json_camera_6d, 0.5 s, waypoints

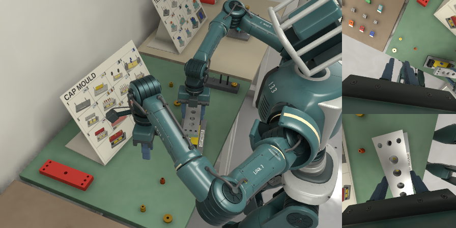R 81 5 1352, -1 73 68, 99 10 -10, 56. L -63 99 993, -1 74 68, 16 -67 73, 25. Base. Camera 1046, 1 -74 -68
{"right": {"position": [0.081, 0.005, 1.352], "rotation": [0.139, -0.672, 0.727, 0.990, 0.099, -0.098], "gripper": 0.056}, "left": {"position": [-0.063, 0.099, 0.993], "rotation": [-0.987, -0.116, 0.113, 0.162, -0.666, 0.728], "gripper": 0.025}, "base": [0.000, 0.000, 0.000]}

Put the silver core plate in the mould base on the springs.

{"right": {"position": [0.081, 0.012, 1.355], "rotation": [0.162, -0.664, 0.730, 0.987, 0.115, -0.115], "gripper": 0.046}, "left": {"position": [-0.063, 0.098, 0.993], "rotation": [-0.987, -0.117, 0.113, 0.162, -0.667, 0.728], "gripper": 0.025}, "base": [0.000, 0.000, 0.000]}
